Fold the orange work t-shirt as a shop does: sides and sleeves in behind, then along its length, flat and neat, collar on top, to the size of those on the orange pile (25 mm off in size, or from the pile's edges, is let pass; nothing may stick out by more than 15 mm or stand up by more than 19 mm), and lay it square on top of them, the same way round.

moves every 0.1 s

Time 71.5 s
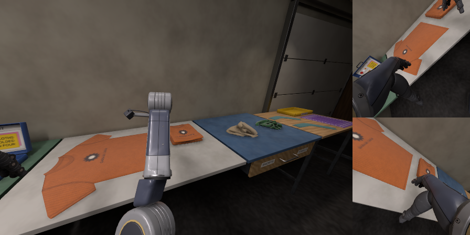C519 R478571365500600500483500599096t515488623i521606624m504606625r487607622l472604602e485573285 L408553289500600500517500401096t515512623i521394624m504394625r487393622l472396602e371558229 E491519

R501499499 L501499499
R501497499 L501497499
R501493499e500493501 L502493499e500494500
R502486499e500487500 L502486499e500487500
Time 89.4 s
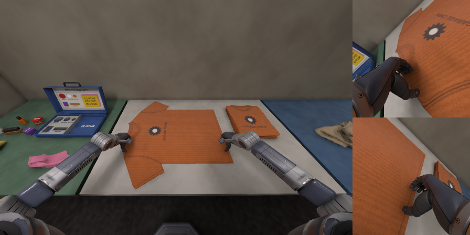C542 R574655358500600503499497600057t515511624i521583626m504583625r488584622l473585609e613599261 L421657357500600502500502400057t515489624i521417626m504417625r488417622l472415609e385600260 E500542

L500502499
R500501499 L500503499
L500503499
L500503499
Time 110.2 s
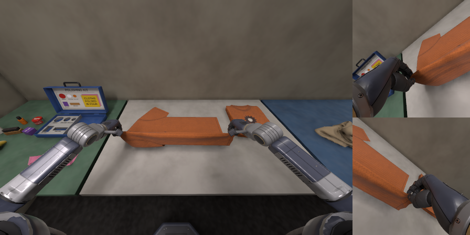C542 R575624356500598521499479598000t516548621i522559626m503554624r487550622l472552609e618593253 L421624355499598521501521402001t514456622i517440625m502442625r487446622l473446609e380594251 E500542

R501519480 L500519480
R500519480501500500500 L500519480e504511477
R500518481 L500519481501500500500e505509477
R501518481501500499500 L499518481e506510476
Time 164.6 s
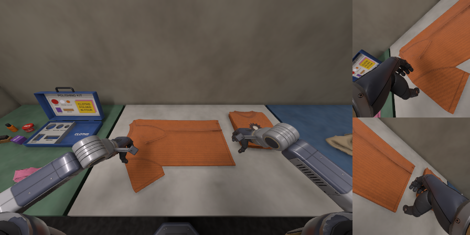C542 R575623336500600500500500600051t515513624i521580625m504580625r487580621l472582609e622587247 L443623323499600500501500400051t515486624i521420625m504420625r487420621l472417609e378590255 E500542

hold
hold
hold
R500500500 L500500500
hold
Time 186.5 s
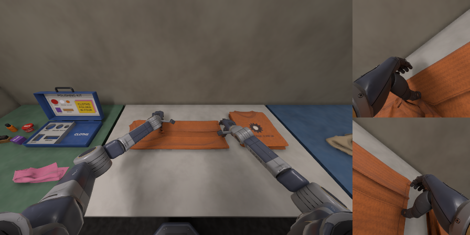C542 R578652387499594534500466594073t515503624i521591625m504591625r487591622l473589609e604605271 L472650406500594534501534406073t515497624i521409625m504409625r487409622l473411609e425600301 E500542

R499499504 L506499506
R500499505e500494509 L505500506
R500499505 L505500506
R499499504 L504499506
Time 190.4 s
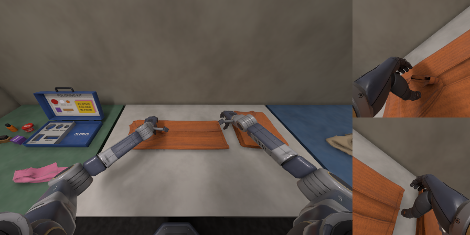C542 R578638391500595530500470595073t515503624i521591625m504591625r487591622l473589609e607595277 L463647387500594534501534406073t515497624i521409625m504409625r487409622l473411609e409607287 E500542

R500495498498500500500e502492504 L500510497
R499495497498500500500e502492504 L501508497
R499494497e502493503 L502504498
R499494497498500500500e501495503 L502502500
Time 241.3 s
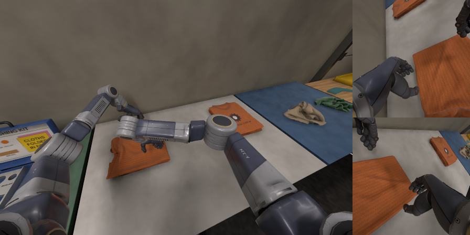C542 R465628336482598490566520573046t515516625i521577625m504577625r488578622l472580609e534572312 L435629378486598483418479447045t515484624i521423626m504423625r488422621l473421609e407581300 E500542

R504500502 L505499500
hold
hold
hold
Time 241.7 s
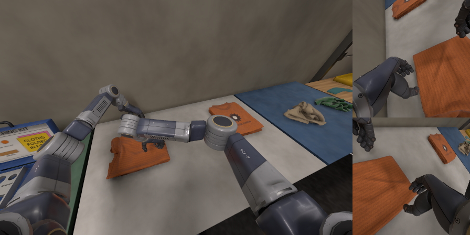C542 R466629336481598490568521570045t515516625i521577625m504577625r488578622l472580609e535573312 L436629378486598483417479448045t515484624i521423626m504423625r488422621l473421609e407581301 E500542

L495500494501501501500
L490502490501501503500
L487503488500501503500
L488503488500502503500
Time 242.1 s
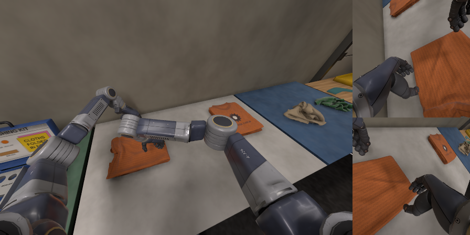C542 R466629336481598490568521570045t515516625i521577625m504577625r488578622l472580609e535573312 L431630375483597484417477449045t515484624i521423626m504423625r488422621l473421609e404583298 E500542

L488504488500502503500
L490505488500502503500e491501493
L491506488500502503500
L492505488500501503500
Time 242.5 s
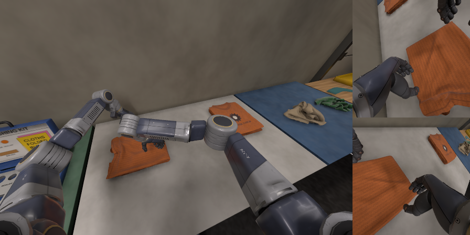C542 R466628336481598490568521570045t515516625i521577625m504577625r488578622l472580609e535573313 L426632370478596485417473451045t515484624i521423626m504423625r488422621l473421609e400584294 E500542

L494506488500501503500
L496506488500502503500
L498507488500501503500
L499508487
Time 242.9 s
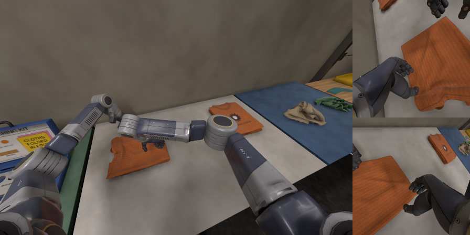C542 R466628336481598490568521570045t515516625i521577625m504577625r488578622l472580609e535573313 L425636365473595485417470452045t515484624i521423626m504423625r488422621l473421609e397587290 E500542

L500510486
L501512486
L501513485
L502514485
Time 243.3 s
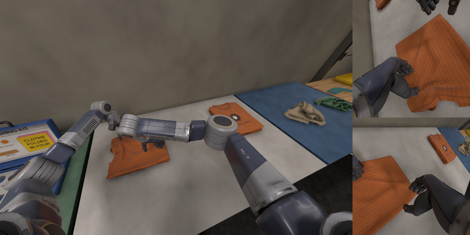C542 R466628336481598490568521570045t515516625i521577625m504577625r488578622l472580609e535573313 L424641359473595485418470452045t515484624i521423626m504423625r488422621l473421609e395592285 E500542

L501514485
L501513485
L501511486
L501510488e497504492
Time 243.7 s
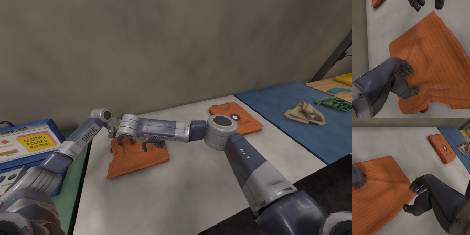C542 R466628336481598490568521570045t515516625i521577625m504577625r488578622l472580609e535573313 L425647354473595485418470452045t515484624i521423626m504423625r488422621l473421609e393597279 E500542

L500507490
L499504492
L497502493
L495501493
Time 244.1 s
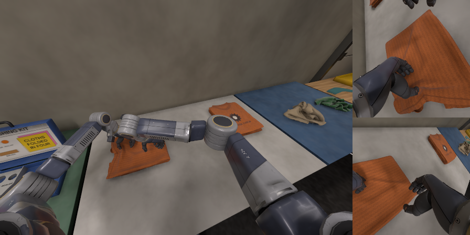C542 R466628336481598490568521570045t515516625i521577625m504577625r488578622l472580609e535573313 L423649351473595485418470452045t515484624i521423626m504423625r488422621l473421609e392598276 E500542

L494501493
L492500494
L490500495
L489500495
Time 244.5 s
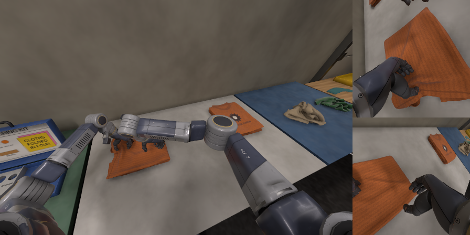C542 R466628336481598490568521570045t515516625i521577625m504577625r488578622l472580609e535573313 L420650349474595485418470452045t515484624i521423626m504423625r488422621l473421609e391599273 E500542

L488499494
L487499494
L487500495
L487500495
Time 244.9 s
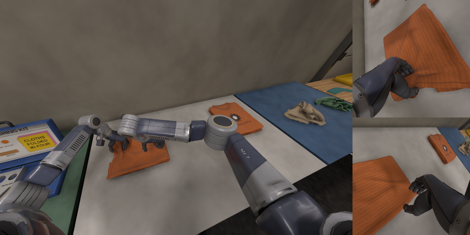C542 R466628336481598490568521570045t515516625i521577625m504577625r488578622l472580609e535573313 L413650346474595485418470452045t515484624i521423626m504423625r488422621l473421609e389599270 E500542

L488499494
L488500494
L488500494
L488500494
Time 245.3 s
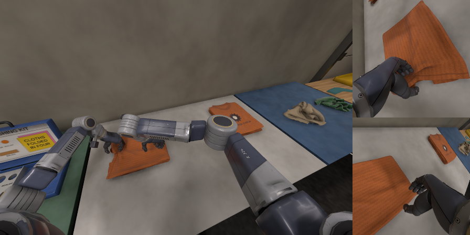C542 R466628337481598490568521570045t515516625i521577625m504577625r488578622l472580609e535573313 L408650344474595485418470452045t515484624i521423626m504423625r488422621l473421609e388599267 E500542

L488500494
L489500495e496496497
L489500495
L488500494
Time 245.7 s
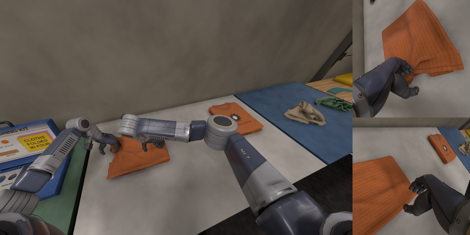C542 R466628337481598490568521570045t515516625i521577625m504577625r488578622l472580609e535573313 L402651342473595485418470452045t515484624i521423626m504423625r488422621l473421609e386598265 E500542

L489501494
L489501494
L488500494
L488500494
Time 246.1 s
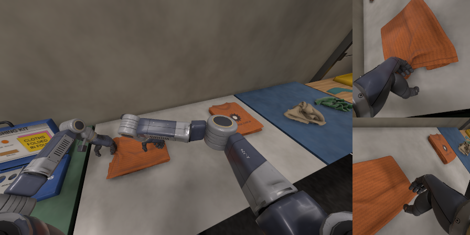C542 R466628337481598490568521570045t515516625i521577625m504577625r488578622l472580609e535573313 L397652340474595485418470452045t515484624i521423626m504423625r488422621l473421609e386599262 E500542

L488500494
L488501494
L488501494
L489500495
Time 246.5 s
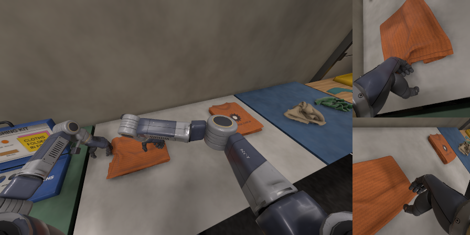C542 R466628337481598490568521570045t515516625i521577625m504577625r488578622l472580609e535573313 L391652338474595485418470452045t515484624i521423626m504423625r488422621l473421609e385599260 E500542

L493500496
hold
L501499499
hold
L501498499
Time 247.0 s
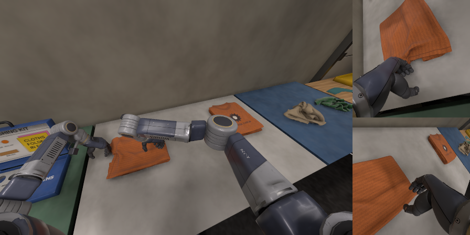C542 R466628337481598490568521570045t515516625i521577625m504577625r488578622l472580609e535573313 L390652337473595485418470452045t515484624i521423626m504423625r488422621l473421609e385598259 E500542

L501495499
L501491499
L501488500
L501486501
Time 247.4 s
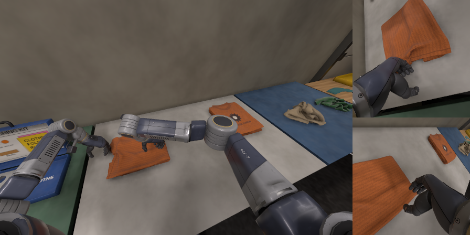C542 R466628337481598490568521570045t515516625i521577625m504577625r488578622l472580609e535573313 L390649338473595485418470452045t515484624i521423626m504423625r488422621l473421609e384597260 E500542

L502484502e496490505
L502484502
L502484503
L502483504
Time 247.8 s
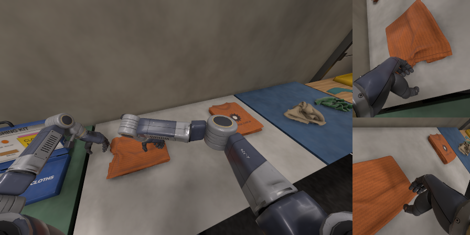C542 R466628337481598490568521570045t515516625i521577625m504577625r488578622l472580609e535573313 L390642339473595485418470452045t515484624i521423626m504423625r488422621l473421609e383594261 E500542

L502483505
L502484506
L503486507
L504488509
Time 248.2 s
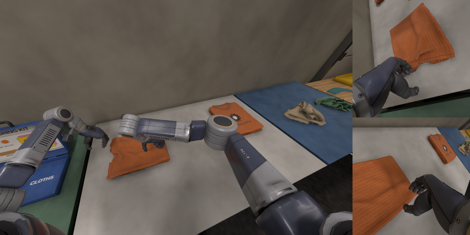C542 R466628337481598490568521570045t515516625i521577625m504577625r488578622l472580609e535573313 L391637342473595485418470452045t515484624i521423626m504423625r488422621l473421609e382591265 E500542

L509489513
L513489518
L518489523
L522490526
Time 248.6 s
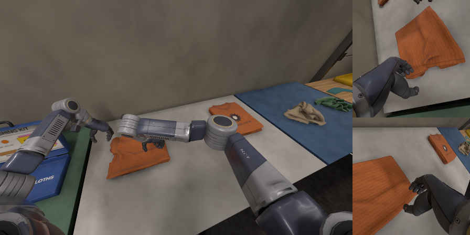C542 R466628337481598490568520570045t515516625i521577625m504577625r488578622l472580609e535573313 L397632351474595485418469452045t515484624i521423626m504423625r488422621l473421609e385587273 E500542

L526491527e512487529
L528492527
L528493526
L528495524
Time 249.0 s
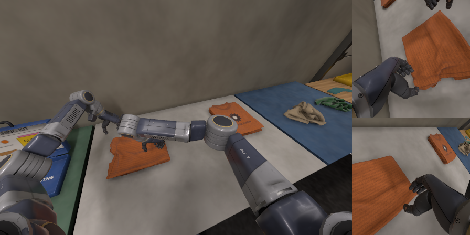C542 R466628336481598490568520570045t515516625i521577625m504577625r488578622l472580609e535573313 L408629364473595485418469452045t515484624i521423626m504423625r488422621l473421609e391582285 E500542

L527497520500500499500
L526498516500500498500
L525499513500499497500
L524499512500498497500
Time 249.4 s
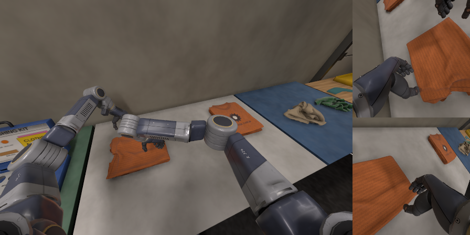C542 R466628336481598490568520570045t515516625i521577625m504577625r488578622l472580609e535573312 L418628370476596484417471452045t515484624i521423626m504423625r488422621l473421609e398581293 E500542

L523499511501498497500
L522498510501498497500
L521499508500499497500
L520499507500499497500e511496510
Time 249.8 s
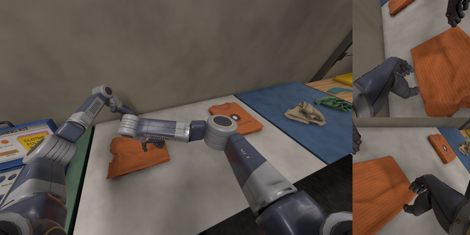C542 R466628336481598490568520570045t515516625i521577625m504577625r488578622l472580609e535573313 L427628375481597483417475450045t515484624i521423626m504423625r488422621l473421609e403581298 E500542

L519499506500499497500
L517499505500499498500
L515499504500499498500
L513499502
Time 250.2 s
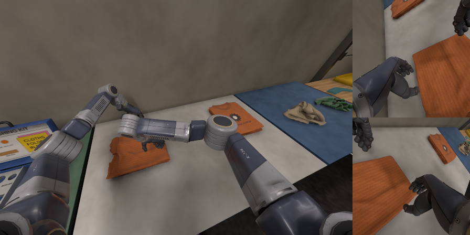C542 R466628336481598490568521570045t515516625i521577625m504577625r488578622l472580609e535573312 L435628378485597483417478449045t515484624i521423626m504423625r488422621l473421609e407580301 E500542

L508499500500499499500
hold
hold
hold
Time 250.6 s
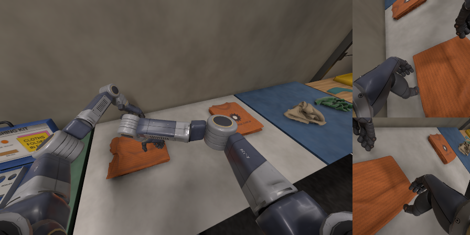C542 R466628336481598490568520570045t515516625i521577625m504577625r488578622l472580609e535573312 L436628378486597482417479448045t515484624i521423626m504423625r488422621l473421609e408580301 E500542

hold
B499502495
B498506482
L501498499 B496513464
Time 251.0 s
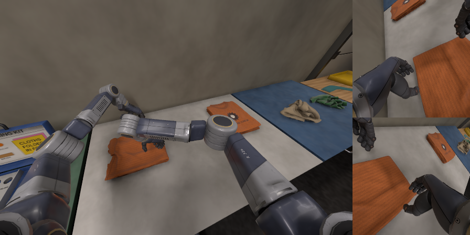C542 R466628336481598490568521570045t515516625i521577625m504577625r488578622l472580609e534573313 L436628378486597483417479448045t515484624i521423626m504423625r488422621l473421609e407580300 E500542

B495518449
B494522441
B494522440
B494519446
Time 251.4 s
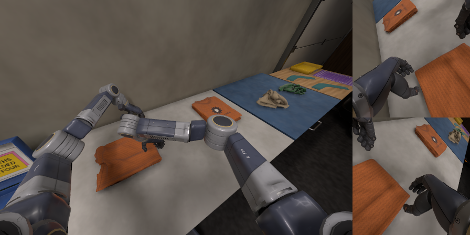C542 R466628336481598490568520570045t515516625i521577625m504577625r488578622l472580609e534573314 L436628379486598483417479448045t515484624i521423626m504423625r488422621l473421609e407580300 E500542

B496514459
B498508478
hold
hold
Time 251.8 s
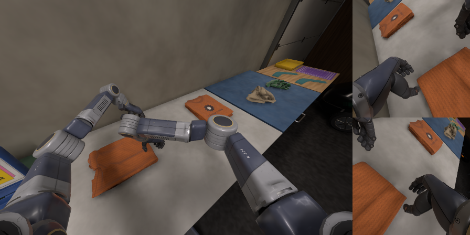C542 R466628336481598490568521570045t515516625i521577625m504577625r488578622l472580609e535573312 L437628379486597482417479448045t515484624i521423626m504423625r488422621l473421609e408580301 E500542

hold
hold
hold
hold
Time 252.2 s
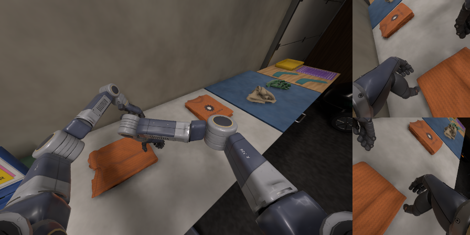C542 R466628336481598490568521570045t515516625i521577625m504577625r488578622l472580609e535573313 L436628379486597483417479448045t515484624i521423626m504423625r488422621l473421609e408580301 E500542

hold
hold
R501503499 L502503498
R501507499 L502507498
R501511499501500499500 L501510498501500499500
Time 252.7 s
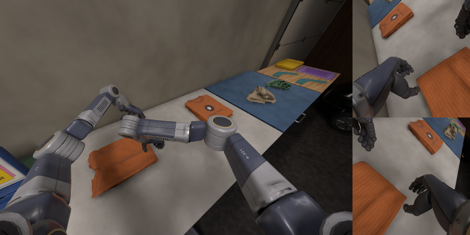C542 R466630336481598490568521570045t515516625i521577625m504577625r488578622l472580609e534573312 L437630378486597483417479448045t515484624i521423626m504423625r488422621l473421609e408581301 E500542

R501513500 L501512498
R500515500501500499500 L502514498501500499500
R501516500502500499500 L503516498501500499500
R501517500502501499500 L503518498501500498500
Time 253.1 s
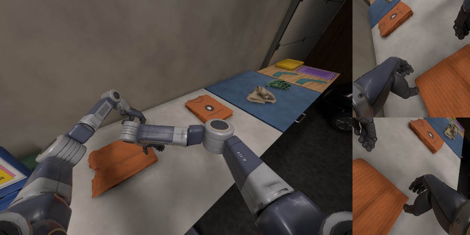C542 R466637337483598492569518570045t515516625i521577625m504577625r488578622l472580609e533577311 L437636378488598484417481448045t515484624i521423626m504423625r488422621l473421609e408585300 E500542

R500518501 L502519498502500498500
R500520501501500499500e495506497 L502519498
R501519501502500499500 L501518498501500499500
R501518500502500499500 L502518498501500498500
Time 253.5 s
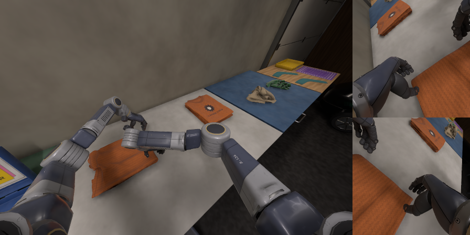C542 R466645338484599494570515570045t515516625i521577625m504577625r488578622l472580609e532580310 L438645378490598485416484448045t515484624i521423626m504423625r488422621l473421609e409589298 E500542

R501517499501500499500 L503517498
R501515500501501499500 L503515498501500499500
R501513500 L501513498
R501510500501500499500 L501510498501500499500
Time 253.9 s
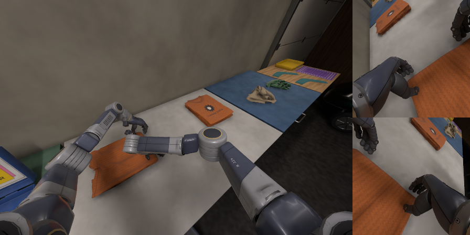C542 R466652338486599495570514570045t515516625i521577625m504577625r488578622l472580609e530584309 L438651378492599487416486447045t515484624i521423626m504423625r488422621l473421609e410593297 E500542

R501508500 L502508498
R501505499501500500500
R501501499 L501500499
hold
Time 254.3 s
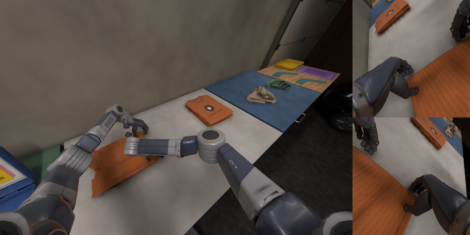C542 R466655338486599496570512570045t515516625i521577625m504577625r488578622l472580609e529585308 L438655378493599487416487447045t515484624i521423626m504423625r488422621l473421609e411594297 E500542

hold
Lt500499500
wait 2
R501500499 L501500498
R501501499 L501502498
L500503498
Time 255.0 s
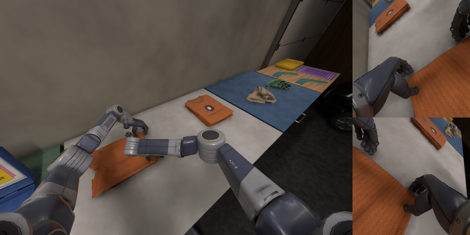C542 R466655338486599496570512570045t515516625i521577625m504577625r488578622l472580609e529585308 L438655378493599487416487447045t515483624i521423626m504423625r488422621l473421609e411594297 E500542

R500501499 L500503498
L501503498
L501503498
R501501499 L501503498
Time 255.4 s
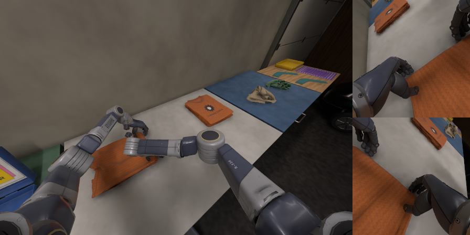C542 R466655338486599496570512570045t515516625i521577625m504577625r488578622l472580609e529585308 L438657378493599487416487447045t515483624i521423626m504423625r488422621l473421609e411595297 E500542

L501503498
R501501499 L501503498
Rt500501500
R500501499 L500503498
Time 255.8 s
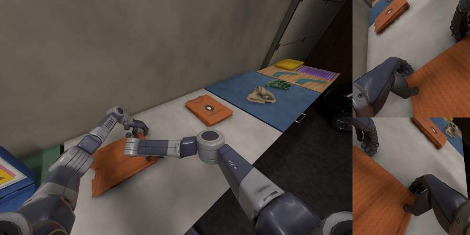C542 R466656339486599496570512570045t515517625i521577625m504577625r488578622l472580609e529585308 L438657378493599488416488447044t515483624i521423626m504424625r488422621l473421609e411595297 E500542

R500502499 L500503498500500500500t501500501
hold
hold
R501501499 Lt501500500m500499501
hold
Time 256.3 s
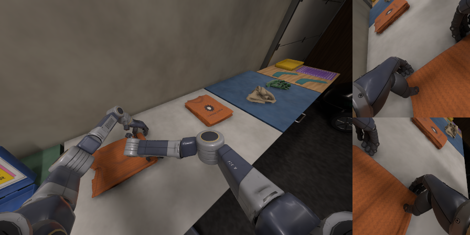C542 R465657339486599496570512570045t515517624i521577625m504577625r488578622l472580609e528586308 L438657378493599488416488447044t515483625i521423626m504424625r488422621l473421609e411595297 E500542

R501502499 L500502498
hold
hold
R500502499
Lm500498501
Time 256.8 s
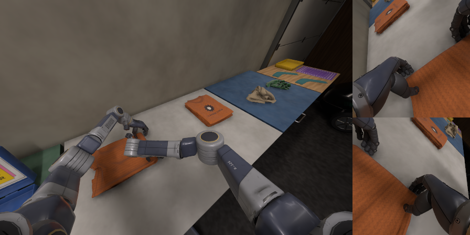C542 R465657339486599497570512570044t515517624i521577625m504576625r488578622l472580609e528586308 L438657378493599488416488447044t515483625i521423626m504424625r488422621l473421609e411595297 E500542

hold
Rt500503500i500498500r500494500l500494500 L500503498t501496499i500502499m500501500r500507500l500507500
R499502498t501511498i500494499m500498500 L499503497t501491498i500505499m500502499
R498502498t501518497i500491499m500496500r500495500 L498503496t501485497i500508499m500504499
R498502497t502525494i500488498m500493499r500497500l500497500 Lt502478495i500511498m500506499
